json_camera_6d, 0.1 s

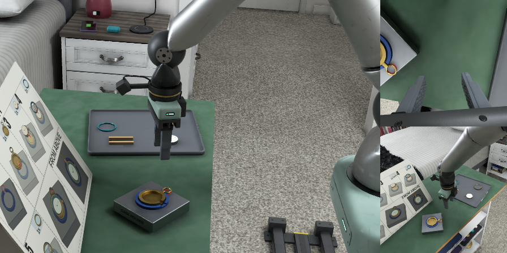R -61 45 1308, -7 89 44, -26 -45 86, 51. Base. Camera 708, 6 -89 -45
{"arm": {"position": [-0.061, 0.045, 1.308], "rotation": [-0.964, 0.059, -0.261, -0.259, -0.445, 0.857], "gripper": 0.051}, "base": [0.000, 0.000, 0.000]}

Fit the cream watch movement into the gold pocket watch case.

{"arm": {"position": [-0.056, 0.019, 1.368], "rotation": [-0.978, 0.032, -0.208, -0.200, -0.448, 0.871], "gripper": 0.051}, "base": [0.000, 0.000, 0.000]}
